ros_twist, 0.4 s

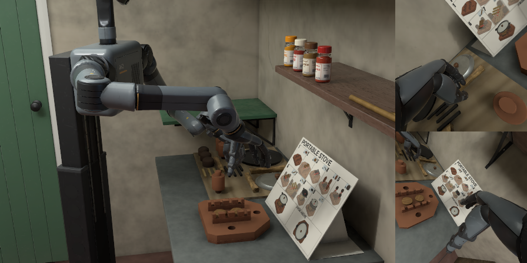R 631 -293 315, 0 0 -100, 58 81 0, 96, tips 17 -13 122, 29 106 123, 6 107 125, -18 107 121. L 478 216 119, 0 0 -100, -95 -30 0, 15, tips 17 -31 124, 25 -62 124, 6 -62 124, -13 -40 67. Base. Camera 888 -1569 845, -29 91 -31, 96 29 -3

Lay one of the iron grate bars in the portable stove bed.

right_twist: {linear: {x: 0.000, y: 0.000, z: 0.000}, angular: {x: 0.00, y: 0.00, z: 0.00}}
right_gripper: {position: 0.096}
right_thumb: {thumb_x: 0.000, thumb_y: 0.000, thumb_z: 0.000}
right_index: {index_x: 0.000, index_y: 0.000, index_z: 0.000}
right_middle: {middle_x: 0.000, middle_y: 0.000, middle_z: 0.000}
right_ring: {ring_x: 0.000, ring_y: 0.000, ring_z: 0.000}
left_twist: {linear: {x: -0.059, y: 0.218, z: -0.034}, angular: {x: -0.01, y: 0.00, z: 0.19}}
left_gripper: {position: 0.015}
left_thumb: {thumb_x: 0.000, thumb_y: 0.000, thumb_z: 0.000}
left_index: {index_x: 0.000, index_y: 0.000, index_z: 0.000}
left_middle: {middle_x: 0.000, middle_y: 0.000, middle_z: 0.000}
left_ring: {ring_x: 0.000, ring_y: 0.000, ring_z: 0.000}
cmd_vel: {linear: {x: 0.000, y: 0.000}, angular: {z: 0.000}}
